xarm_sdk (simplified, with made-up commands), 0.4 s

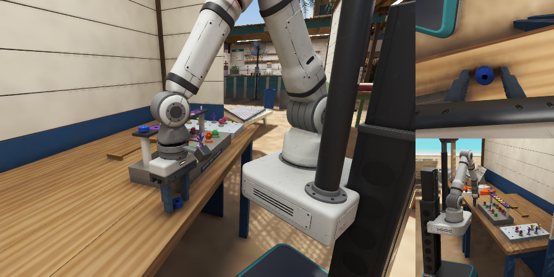R 133 440 16, 0 0 -100, -36 93 0, 51. Base. Camera -263 633 314, 77 -56 -31, -59 -80 -2
arm.set_servo_cartesian([132.8, 439.8, 16.4, 180.0, 0.1, -159.1])
arm.set_gripper_position(390)
base.move(0.0, 0.0, 0.0)

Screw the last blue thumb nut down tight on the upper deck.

arm.set_servo_cartesian([132.8, 439.9, 15.9, 179.9, 0.1, -159.1])
arm.set_gripper_position(159)
base.move(-0.3, 0.0, 0.0)
